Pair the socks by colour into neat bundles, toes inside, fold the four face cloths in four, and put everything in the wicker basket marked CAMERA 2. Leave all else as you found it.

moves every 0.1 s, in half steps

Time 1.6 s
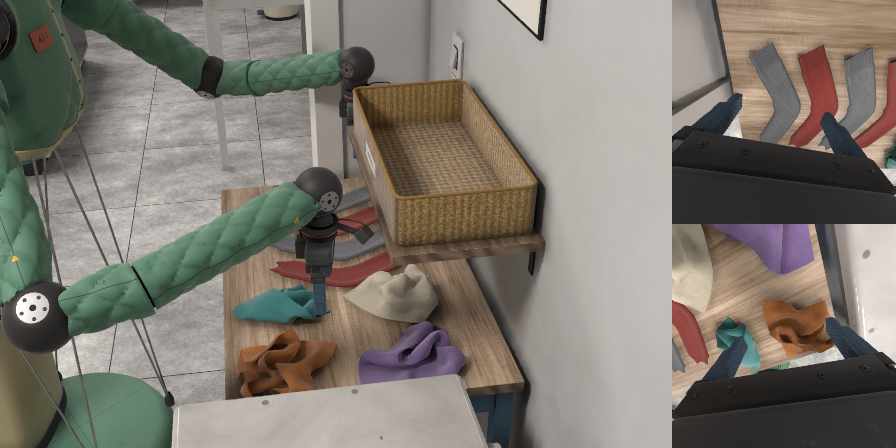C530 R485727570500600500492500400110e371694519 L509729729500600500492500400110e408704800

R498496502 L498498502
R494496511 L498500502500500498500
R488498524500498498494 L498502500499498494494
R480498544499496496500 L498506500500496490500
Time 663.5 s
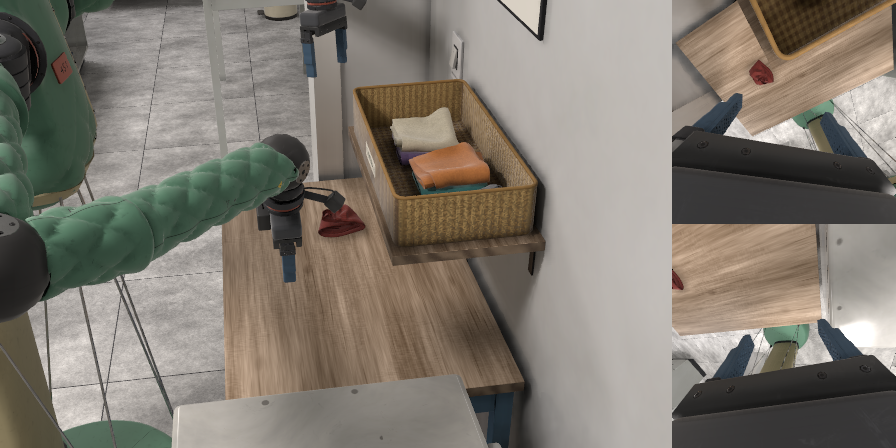C530 R470694552497597524510525404090e397618439 L490658682504599491442495419110e424615794

L466536560504528498500
L468548558502530498500
L470556556502530500500e456520528
L476560548502528500500e464518522
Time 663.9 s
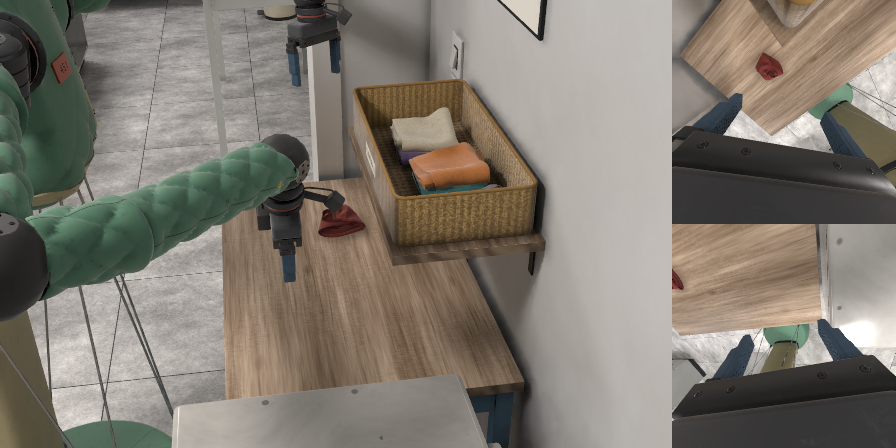C530 R470694552497597524510525404090e397618439 L484669693503600492426497433110e413619802

L480566540502528498500
L486568528502530498500
L492566518502528500500
L498570512502528500500
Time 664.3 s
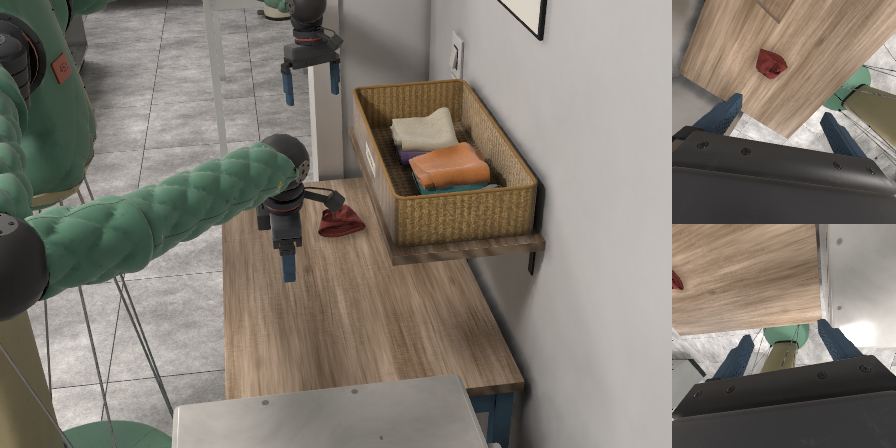C530 R470694552497597524510525404090e397618439 L482684699502600493413498450110e407624805

L502580508502528498500
L506588506502528498500e514528488
L508592506502528498500
L510592506502528498500
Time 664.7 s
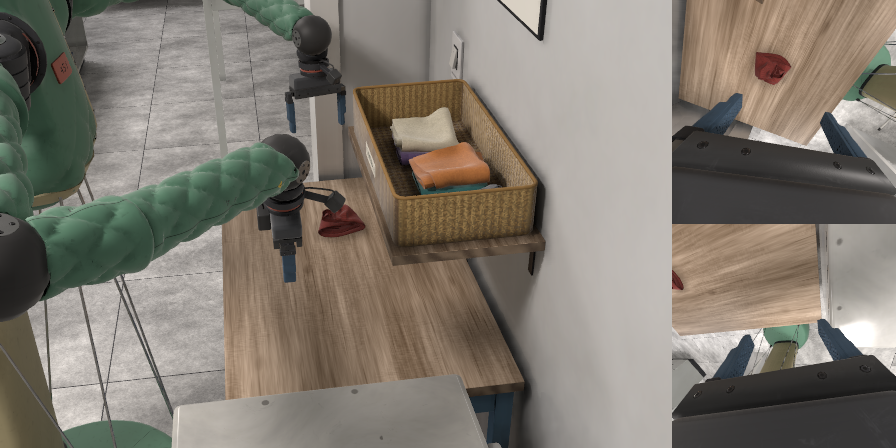C530 R470694552497597524510525404090e397618439 L484703700501600494405499470110e408630804

L510594506502528498500
L512590506502528498500
L510584504502524498500
L508578502500514498500e520530480
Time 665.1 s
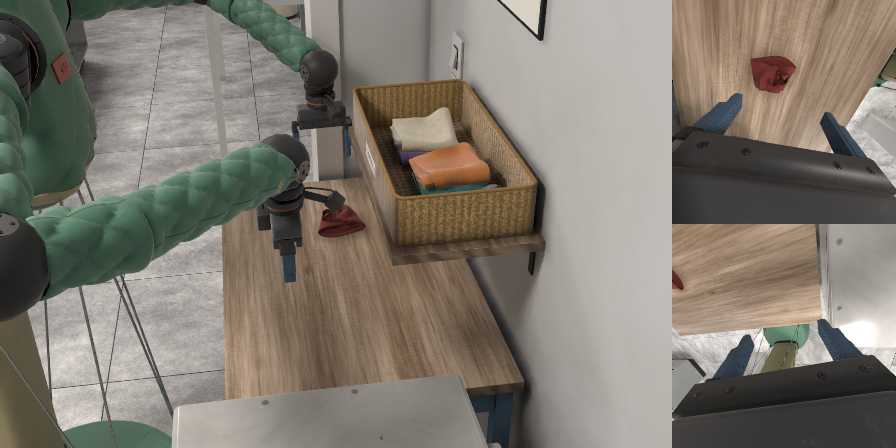C530 R470694552497597524510525404090e397618439 L487722700500600495401500488110e410638801

L510572504500504498500
L510568502
L510566502502500500500
L510564502
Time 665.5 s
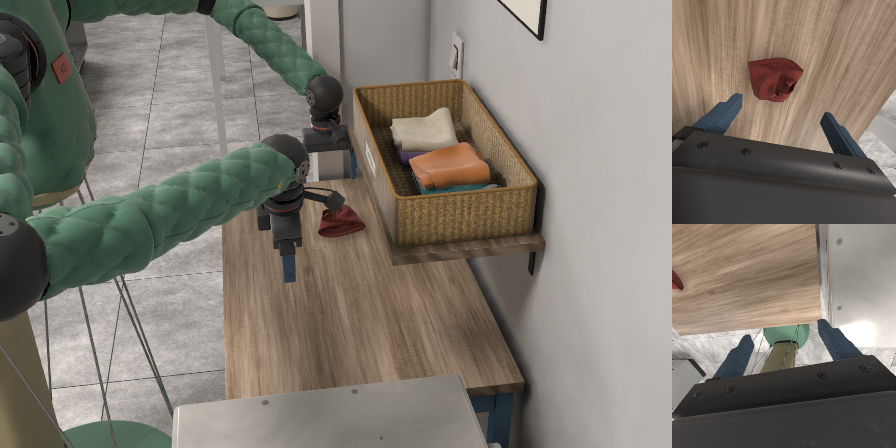C530 R470694551497597524510525404090e397618439 L489737700500600496401500489110e413644797

L510558502
L506546502
L504530502e516514484
L500514502
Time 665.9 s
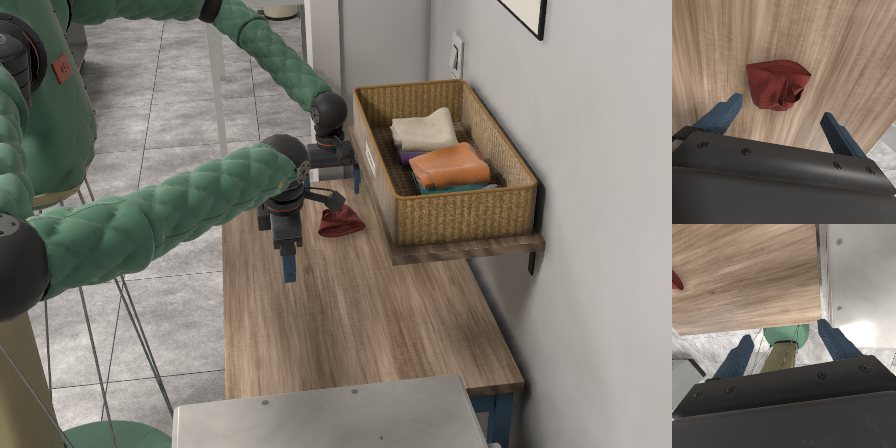C530 R470694552497597524510525404090e397618439 L491747700500600496401500489110e415649795

hold
hold
hold
L498498502502500500500
hold
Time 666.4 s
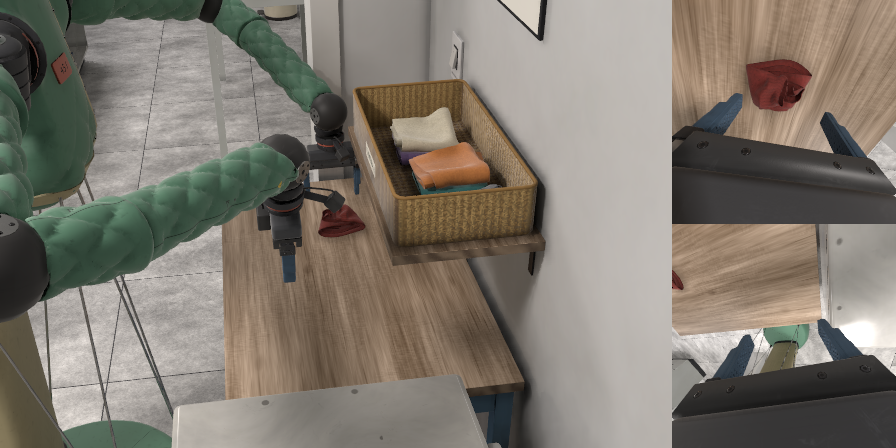C530 R470694552497597524510525404090e397618439 L491747701500600496401500489110e415649794

L500502502
L504510502
L508522504
L510532506502500500500
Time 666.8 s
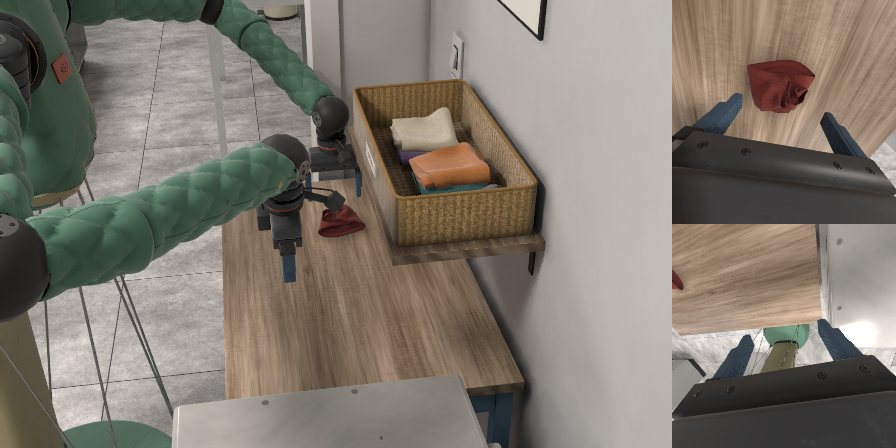C530 R470694551497597524510525404090e397618439 L492750701500600497401500489110e416650793

L508538506
L504538504
L500534504
L498534504
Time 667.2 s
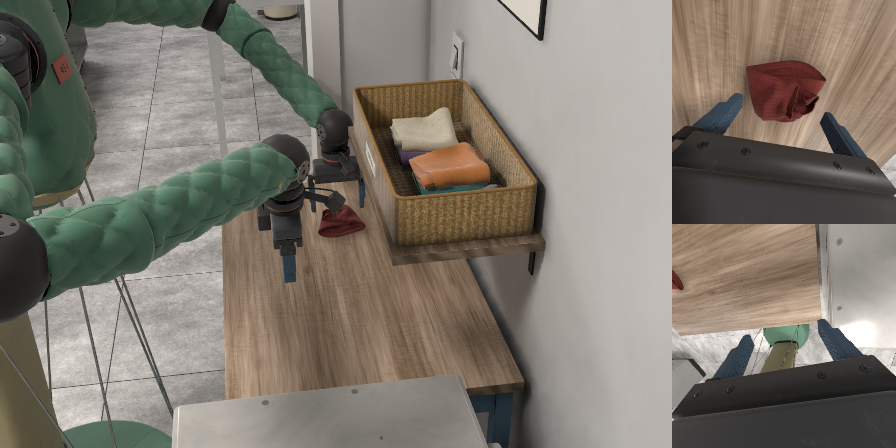C530 R470694552497597524510525404090e397618439 L494758702500600498401500489110e417654791

L498532502
L498530502e514514484
L498526502
L498524502
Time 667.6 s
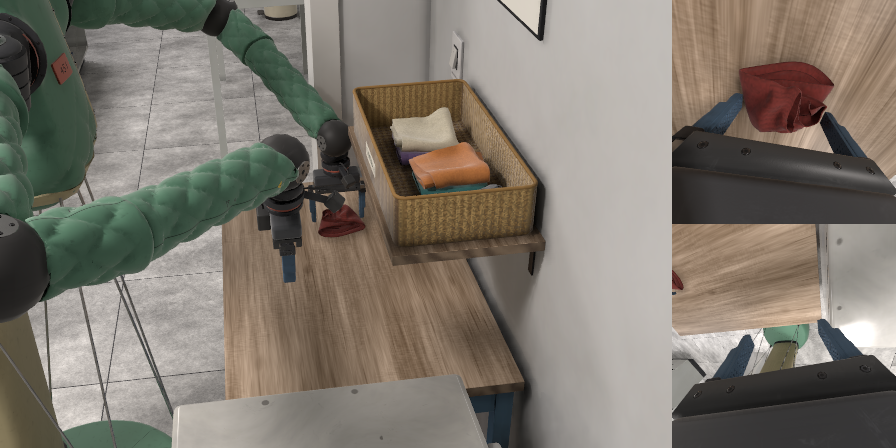C530 R470694552497597524510525404090e397618439 L494765702500600498401500489110e418657789

L498518502500500500493
L498510502
L498504500500500498479
L498500498
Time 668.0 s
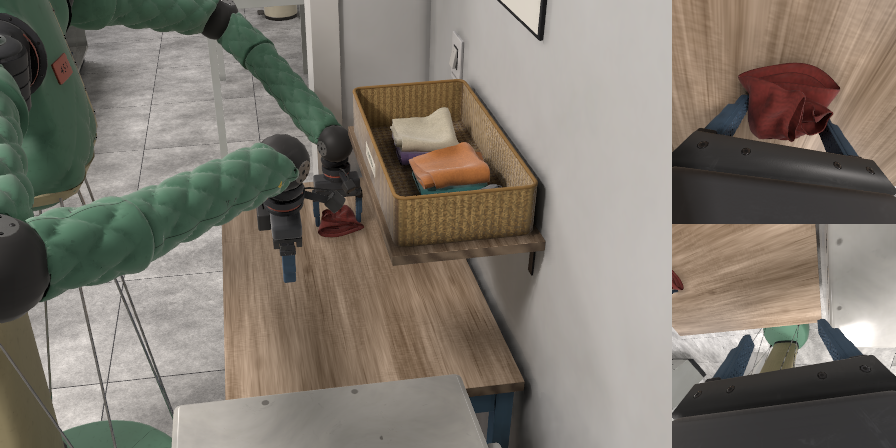C530 R470694552497597524510525404090e397618439 L494768702500600498401500489089e418658789

L498498498500500500490
L498498498500500500490
L500498498500500500490
L498498498500500500490
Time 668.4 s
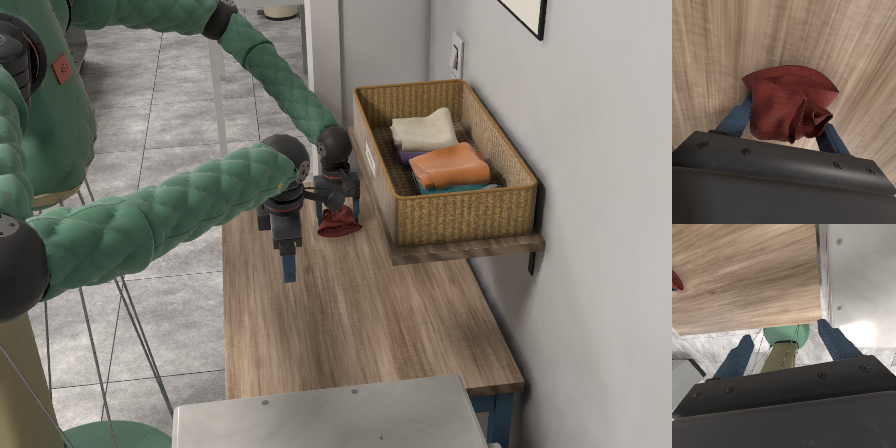C530 R470694551497597524510525404090e397618439 L494768701501600498401500489079e418658788

L498496498500500500490
L498498498500500500490
L498498498500500500490
L498498500500500500490
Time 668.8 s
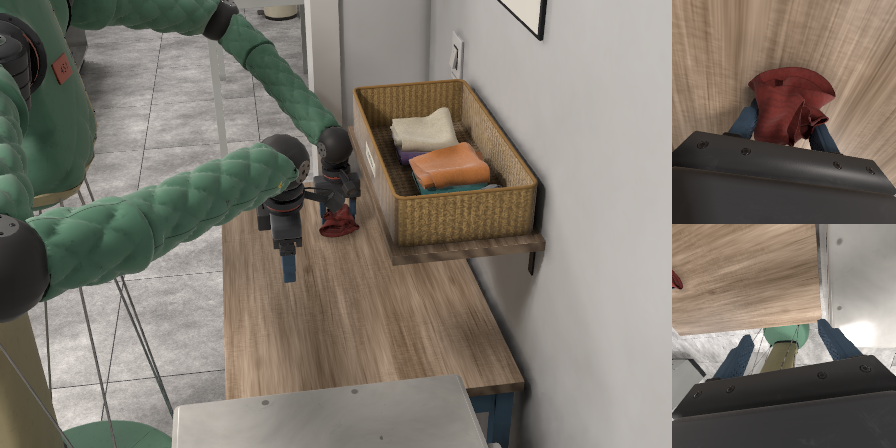C530 R470694552497597524510525404090e397618439 L494768700500600498401500489059e419659788

L498496500500500500490
L498496500500500500490
L498498500500500500490
L498498502500500500490
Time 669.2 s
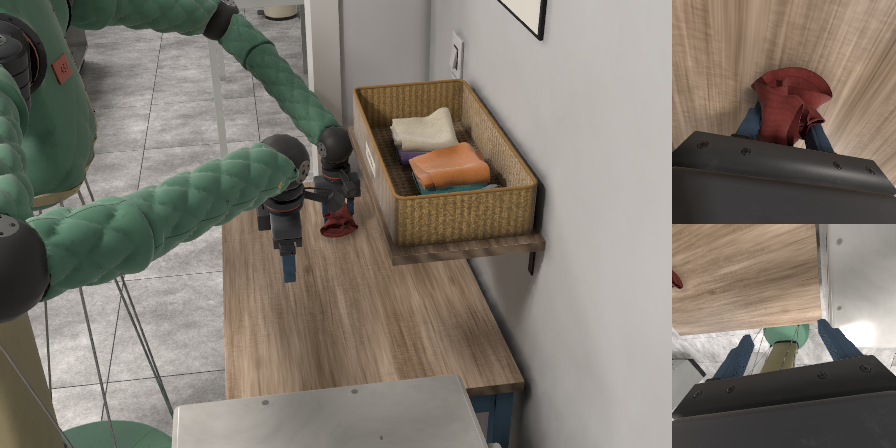C530 R470694552497597524510525404090e397618439 L494768700500600498401500489049e419658788

L498498502
hold
hold
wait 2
L498496502
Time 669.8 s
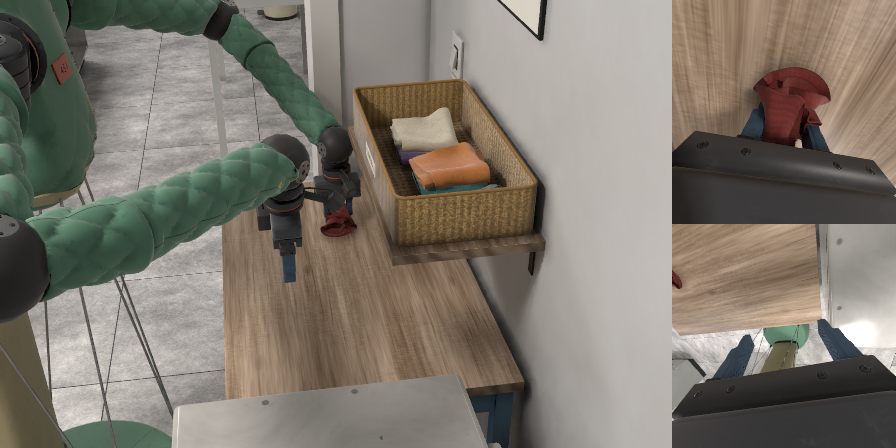C530 R470694552497597524510525404090e397618439 L494768700500600498401500489041e419658788

hold
hold
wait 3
L498500500
L500500500
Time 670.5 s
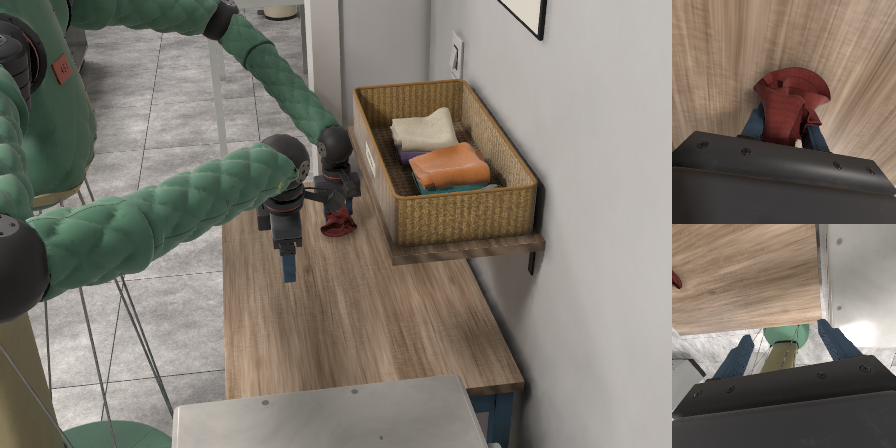C530 R470694552497597524510525404090e397618439 L494768700500600498401500489041e419658788

hold
L498498502
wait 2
L498496502
L496492502
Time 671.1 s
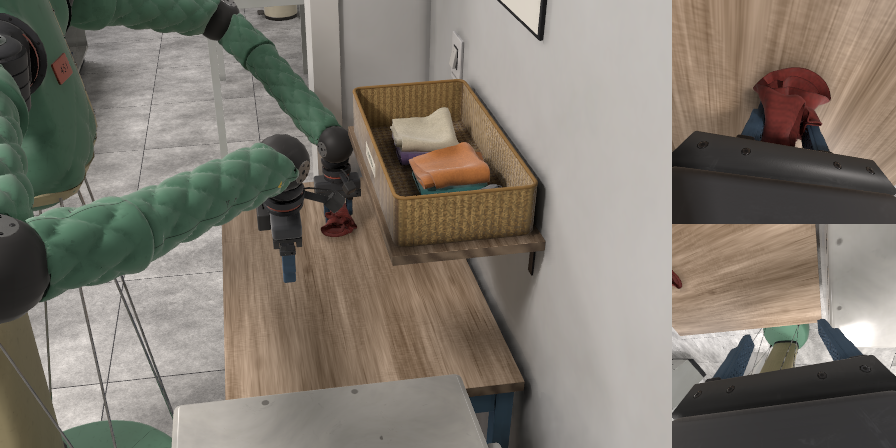C530 R470694552497597524510525404090e397618439 L494768700500600498401500489041e419658788

L496486500
L496482500
L496476502498500500500
L494470504
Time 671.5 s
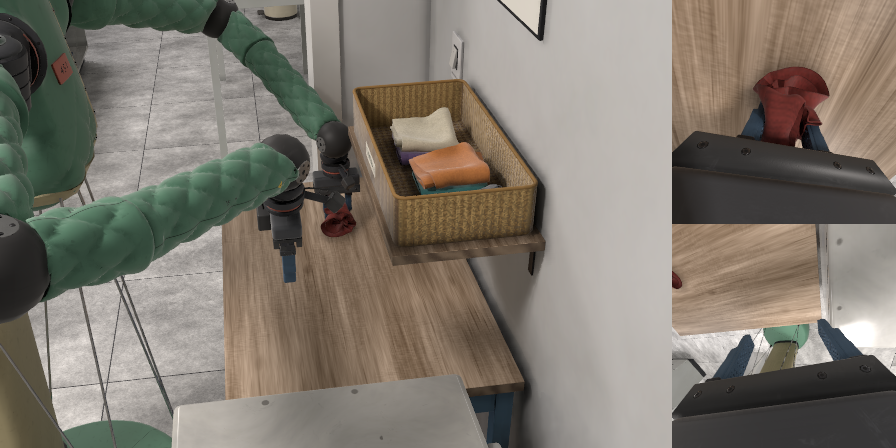C530 R470694552497597524510525404090e397618439 L494764700500600498401500489041e418657789

L494464504
L494460502498500500500
L494456504
L492454504498500500500e498478510
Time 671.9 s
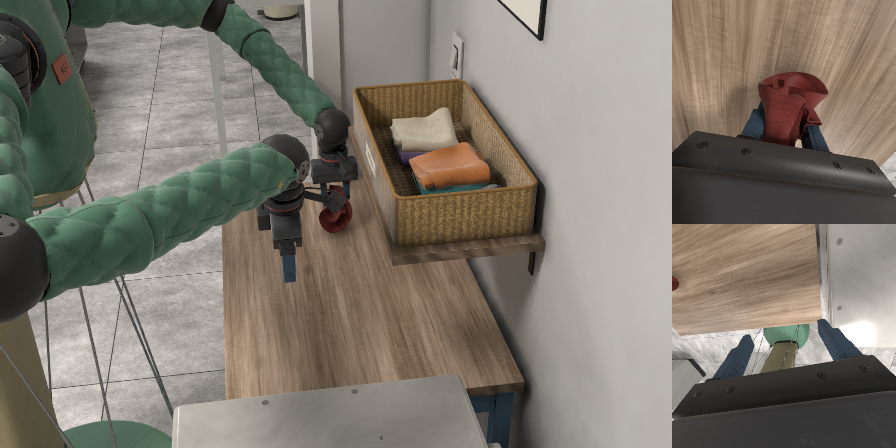C530 R470694552497597524510525404090e397618439 L493755701500600497401500489041e416654792

L490448506496500498500e496474512
L488448506
L488454506
L490464504
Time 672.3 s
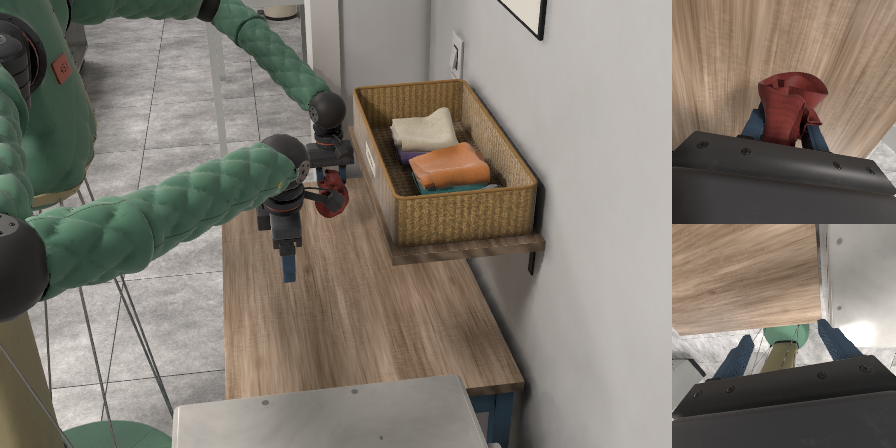C530 R470694552497597524510525404090e397618439 L491746702501600495401501489041e413648796

L496480504
L498492502
hold
hold
hold
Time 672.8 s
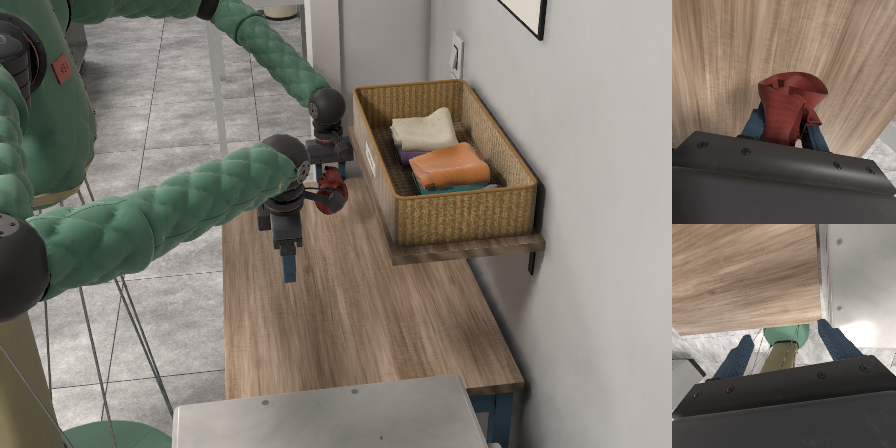C530 R470694552497597524510525404090e397618439 L491744702501600495401500489041e413647796

L494482504498496500500
L492466504498492500500
L490446506500488502500
L488434506500486502500
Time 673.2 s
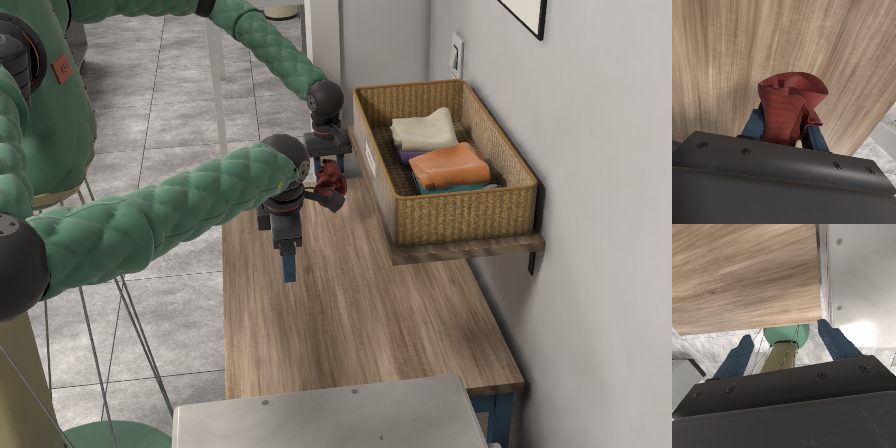C530 R470694552497597524510525404090e396618439 L490738702501600495401500483041e411645798

L486424504500484502500
L486424502498484502500e498472508
L488422502498484502500e500466508
L488418502500482502500
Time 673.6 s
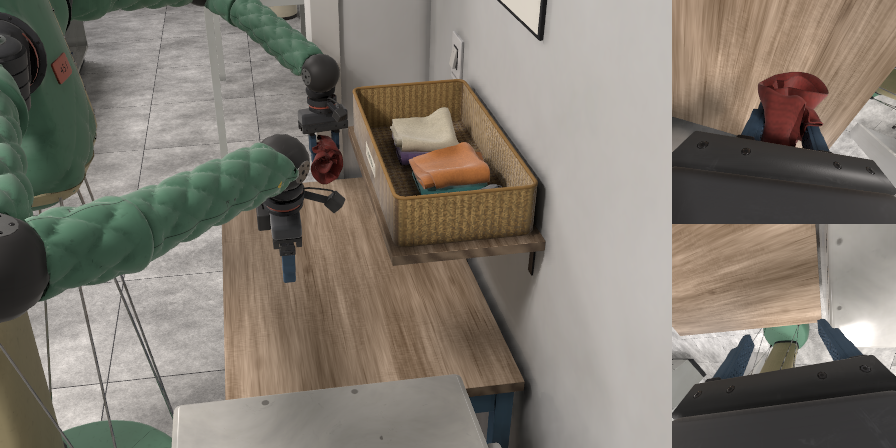C530 R470694552497597524510525404090e397618439 L487722703500600494404499472041e408638802

L488416500500478502500
L488414498498476502500
L486410496498474502500
L486404494498472502500
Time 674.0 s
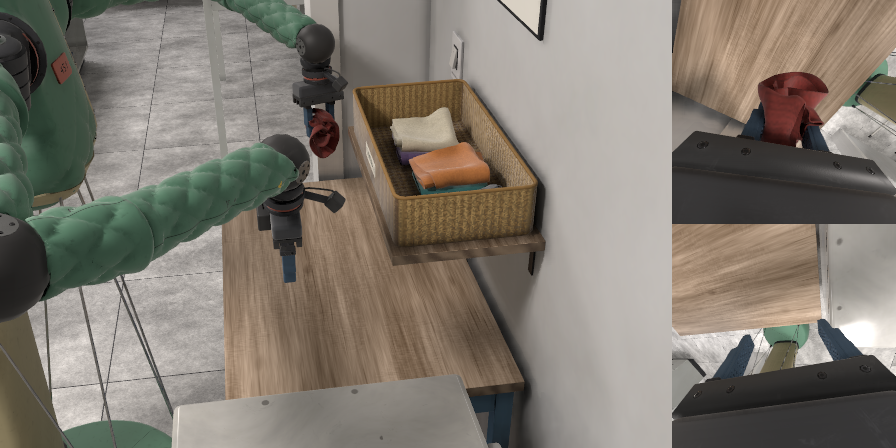C530 R470694552497597524510525404090e397618439 L485704702500600494411497455041e406632804

L486402490500470502500e508464502
L488406490500470504500
L490404486498472504500
L492414486498472502500
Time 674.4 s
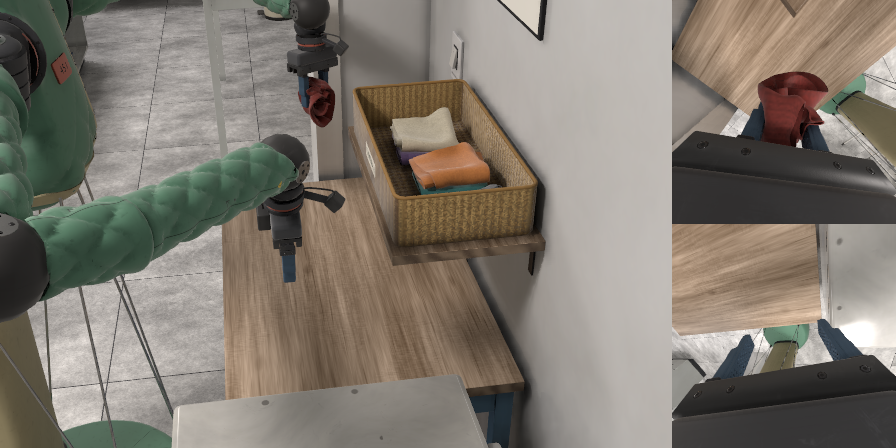C530 R470694552497597524510525404090e397618439 L483683699500600493422496437041e407625805

L496420484498472502500
L500424478498472504500
L506430468500472504500e544474474
L514432456500470502500e552472470
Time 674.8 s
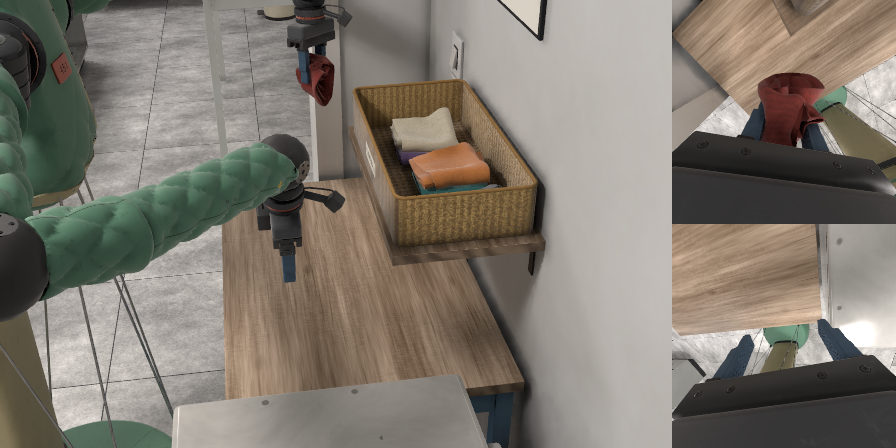C530 R470694552497597524510524404090e397618439 L483667694500600492438494422041e412619802

L522436444498470502500
L526442436498472502500
L528448432500472502500
L528462428500472502500
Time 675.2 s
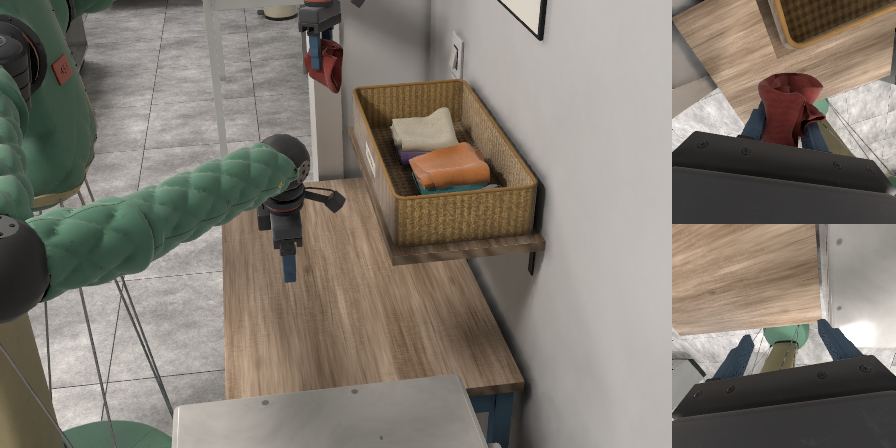C530 R470694551497597524510525404090e397618439 L489655681500600492456493410041e425614793

L528476430498474502500
L528486428498476502500e566490440
L530490426498478500500
L532490420498480500500
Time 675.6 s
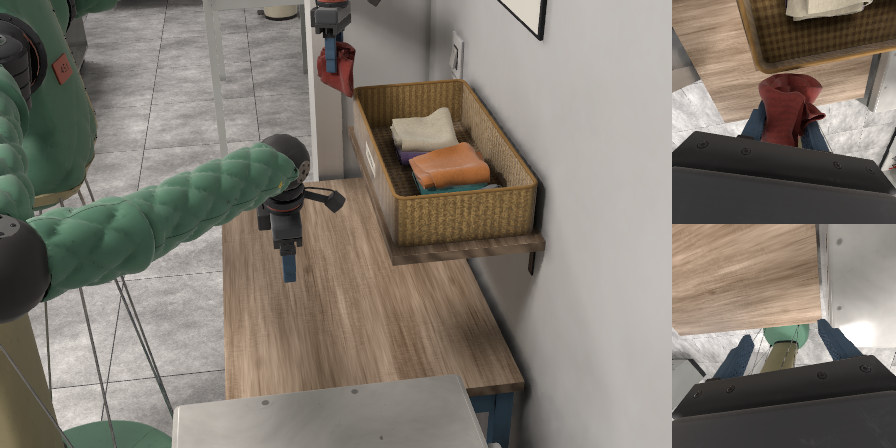C530 R470694552497597524510524404090e397618439 L496652665500600491473492404041e438612781

L532492416498480500500
L536492412498480500500
L536492412500480500500
L536492410500480502500e562496410
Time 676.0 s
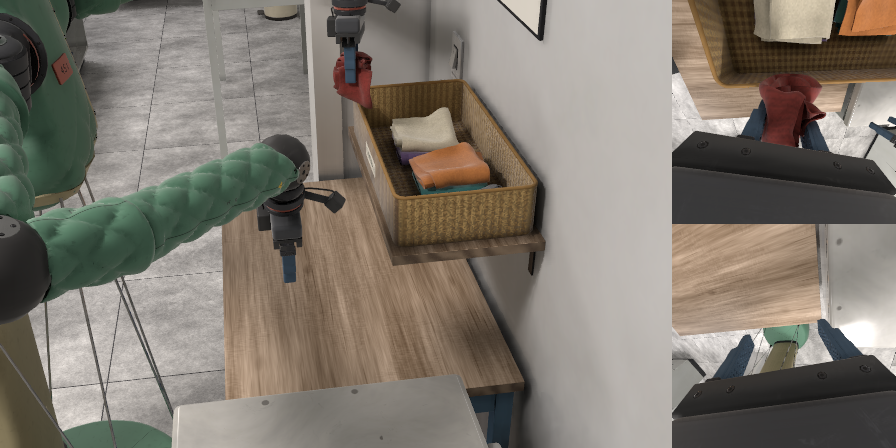C530 R470694551497597524510525404090e397618439 L504651646501600491488491401041e451611765

L534494410498480500500e556494410
L534494412498480500500e552494408
L532496416498480500500e546500412
L532494416498482500500
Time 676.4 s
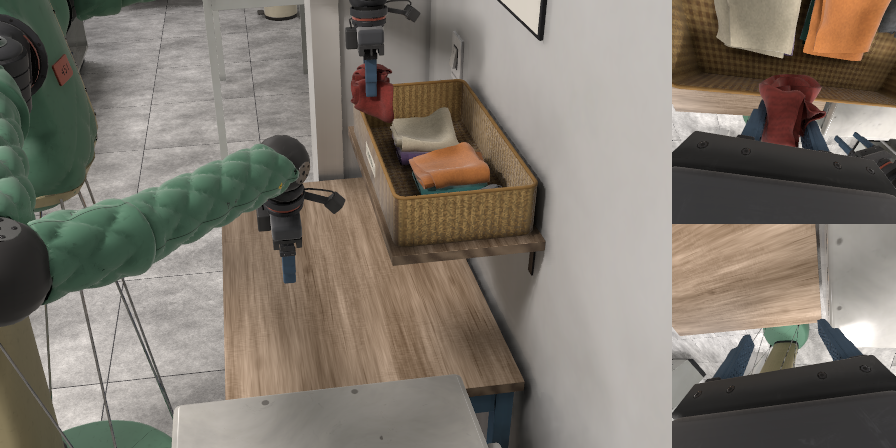C530 R470694551497597524510525404090e397618439 L512650627501600491503491400041e462609748

L532496416498486500500
L530500418500490500500
L530500416
L530502412e530500402
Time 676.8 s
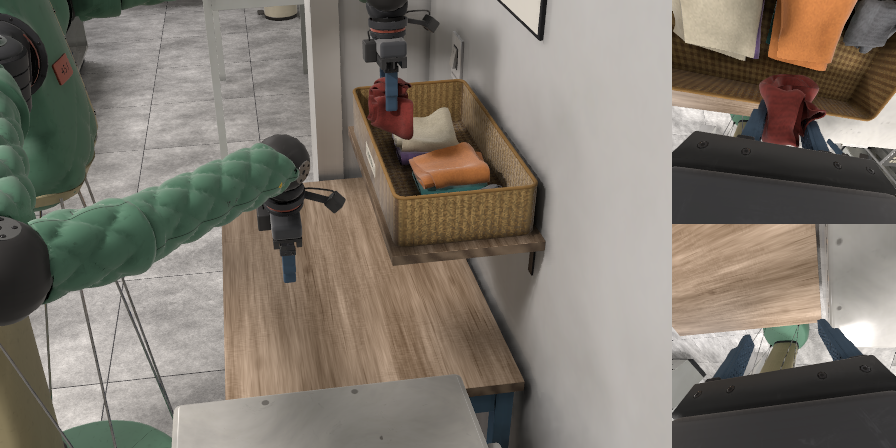C530 R470694551497597524510525404090e397618439 L520650608501600491511491401041e469609729

L530504412e528502396
L528504414e524506396
L526510420e518508402
L524508430498500498500
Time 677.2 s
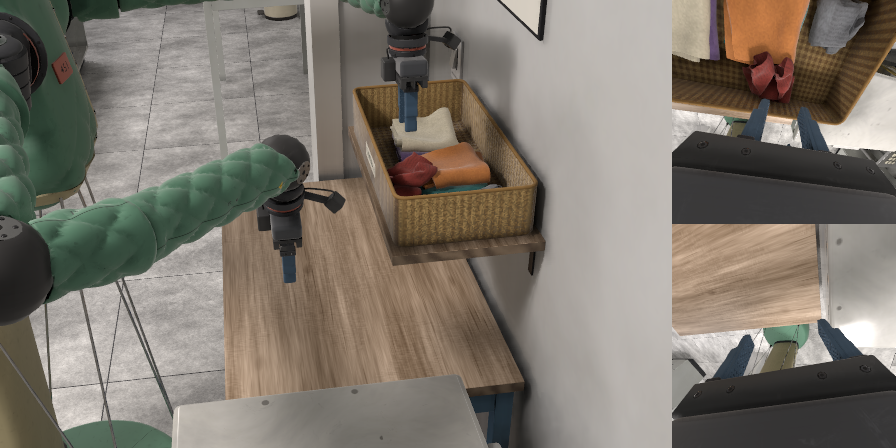C530 R470694551497597524510525404090e397618439 L527652589501600491511491401041e474608710

L520510438
L516510452
L510516466
L508520474
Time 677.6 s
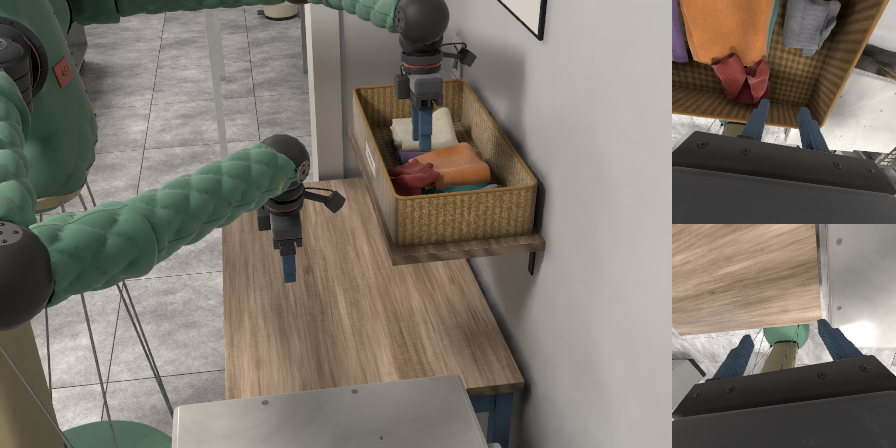C530 R470694551497597524510525404090e397619439 L531656578501600490511490401041e475610698

L506530480
L504540482
L502548484e502530460
L502548488e500528468
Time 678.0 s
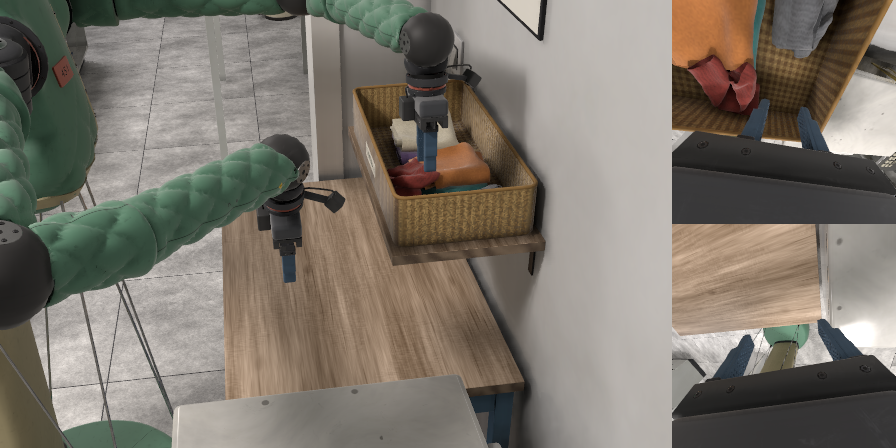C530 R470694551497597524510525404090e397618439 L533664573501600490511490401041e476615693

L500542494e500528472
L498534500e500524478
L498510502e500514480
Le500508482
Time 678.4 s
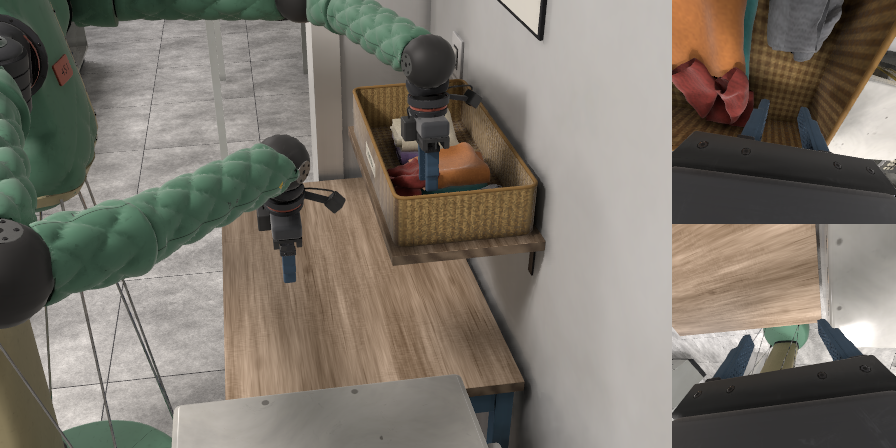C530 R470694551497597524510525404090e397618439 L533672572501599490511490401041e476618692

hold
hold
hold
hold
L496496502
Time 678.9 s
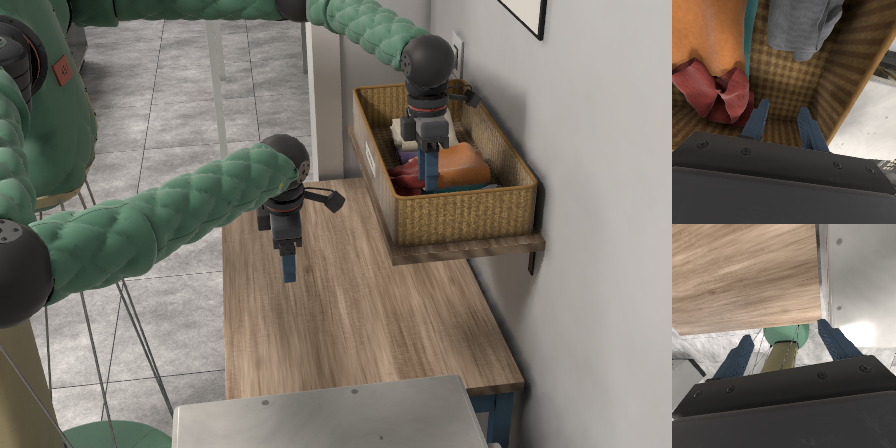C530 R470694551497597524510525404090e397618439 L533672572501599490511490401041e476618692

hold
hold
hold
L496486506500500502507
L496476510502500504521
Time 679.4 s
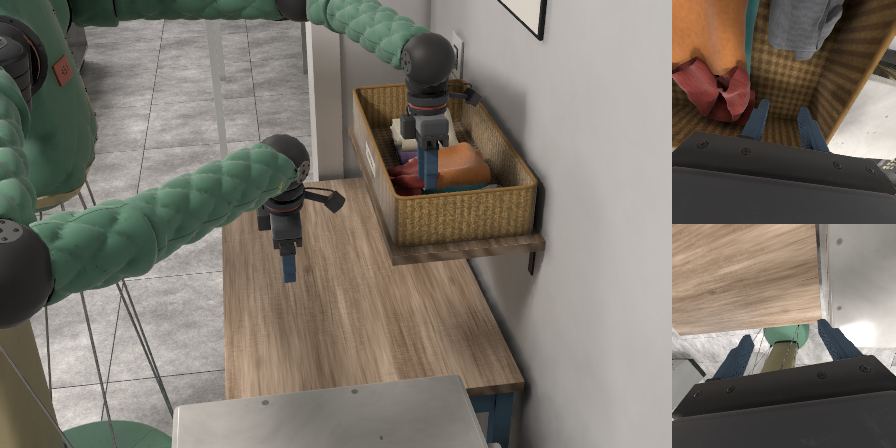C530 R470694551497597524510525404090e397618439 L533670573500600490511490401044e476617692

L496468516502500506500
L494466520502500508519
L494470526504500510500
L494478530504502508510
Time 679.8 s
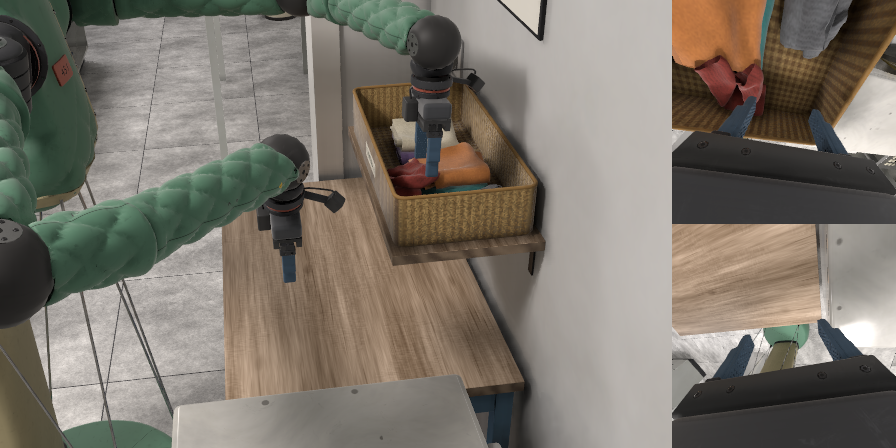C530 R470694551497597524510525404090e397618439 L532664577494600493511493401083e476615694

L494486534504502508500
L492488540504500508510
L490490544504500508500
L488492548504500508511
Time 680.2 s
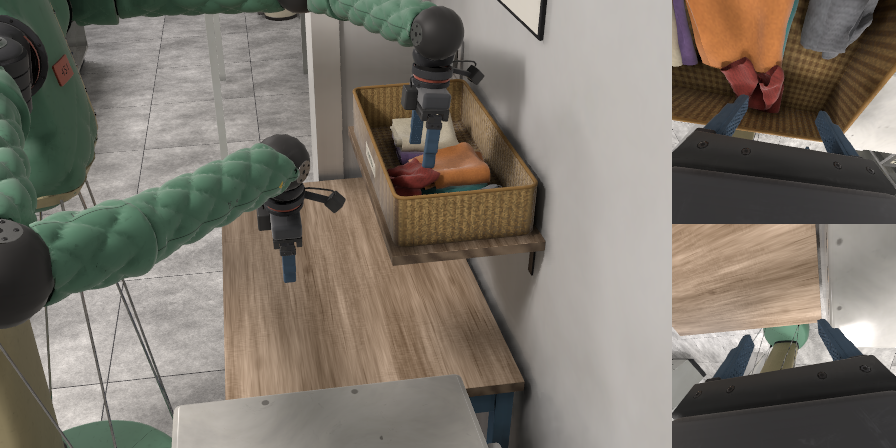C530 R470694552497597524510525404090e397618439 L531663585488599495511497401104e475615698

L490492552504500508500e498502516
L490494554504500508505e498498518
L488494546504500506500
L490496536502500504500
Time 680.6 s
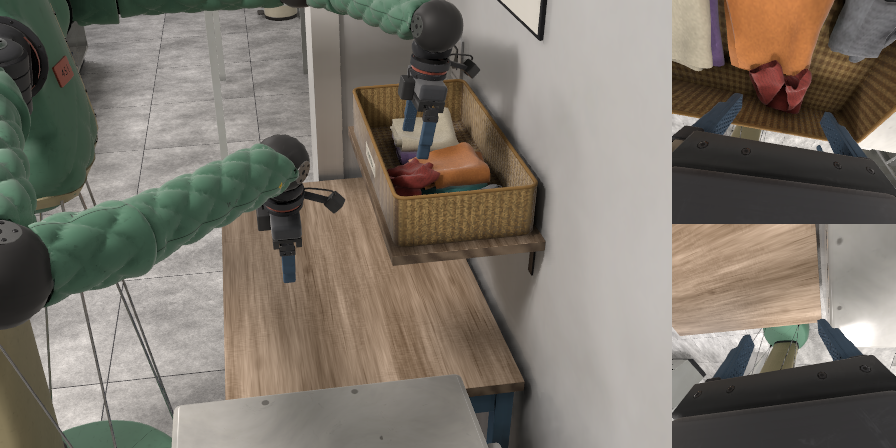C530 R470694552497597524510525404090e397619439 L529662595484599498511500401110e474614706

L494494520
hold
hold
hold
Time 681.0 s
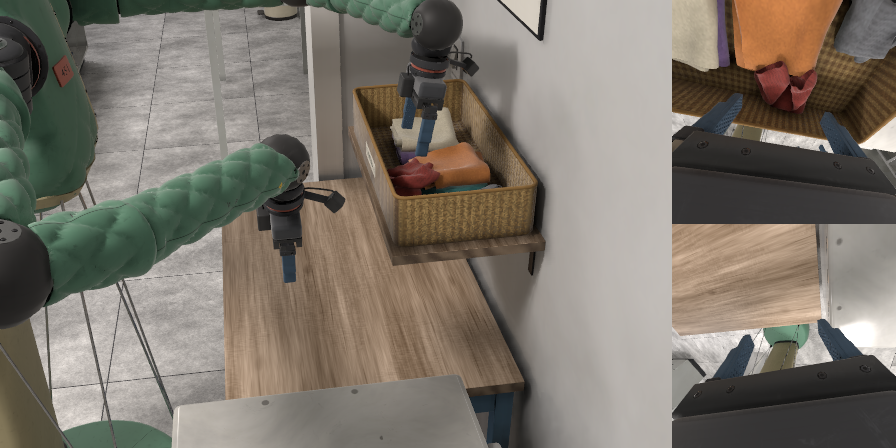C530 R470694551497597524510525404090e397618439 L529662597483599498511500401110e474614708

L496506502502500498500
L494516504502500496500
L492526504500500492500
L490534506500500488500
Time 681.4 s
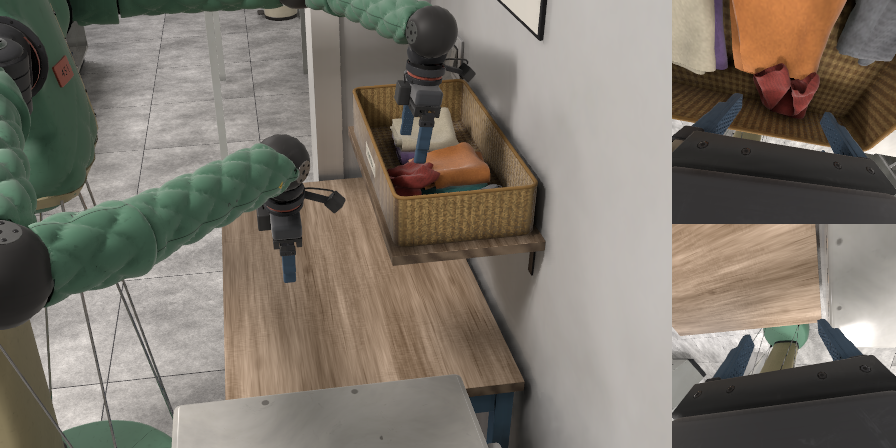C530 R470694551497597524510525404090e397618439 L528667597487599499511500401110e474615709

L490538506500500488500
L492534504502500490500
L494532502502500490500
L494532500500500492500
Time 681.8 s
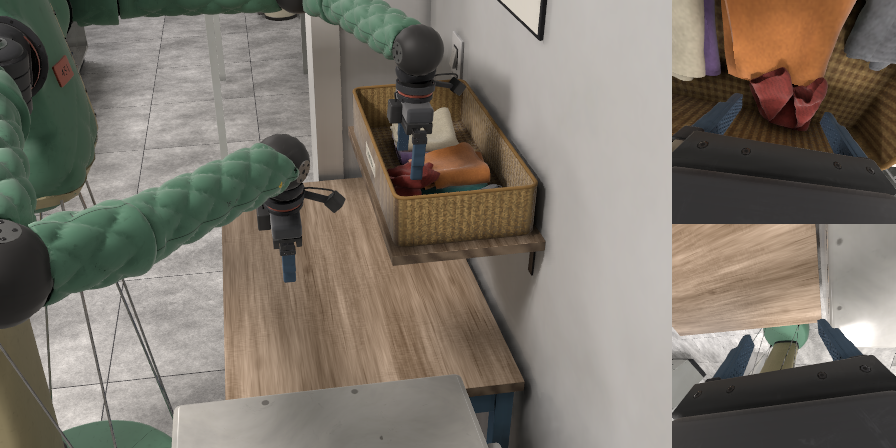C530 R470694551497597524510525404090e397618439 L527675597495600500511501401110e474619711

L496532502500500494500e500518490
L496530504500500494500e502514486
L496526502
L494524502500500496494
